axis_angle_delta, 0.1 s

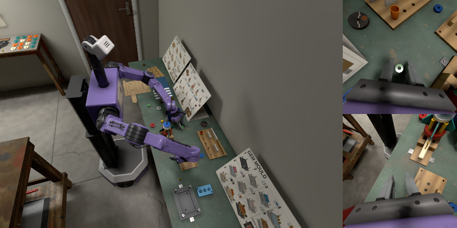R 433 -393 125, -39 40 -83, 72 70 0, 31. L 561 -113 22, 41 -42 -81, -71 -70 0, 33. Base. Camera 296 -880 1171, 13 61 -78, 99 -16 4

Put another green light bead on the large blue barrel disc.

right position: 0.0 0.0 0.0
left position: 0.0 0.1 0.0; gripper: 0.0
base: 0.0 0.0 0.0
